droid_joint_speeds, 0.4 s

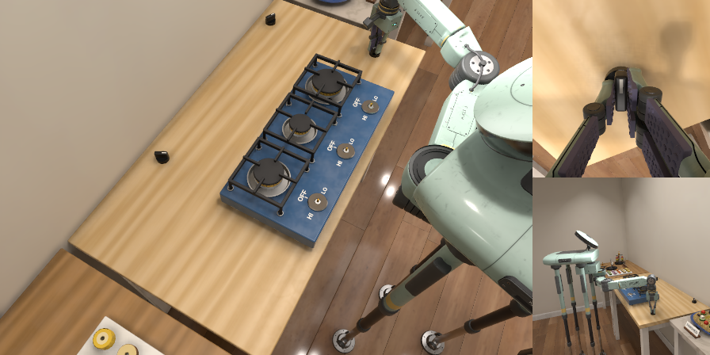R joints 74 99 -85 65 -84 98 -89, 702 -419 32, 0 0 -100, 99 -16 0, 11. Torso joints 605. Base. Camera 138 553 983, 38 -32 -87, -65 -76 0

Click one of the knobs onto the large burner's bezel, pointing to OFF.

[0.10, 0.08, 0.07, 0.20, 0.08, 0.07, 0.28, 1.00, 0.000, 0.000, 0.000, 0.000]
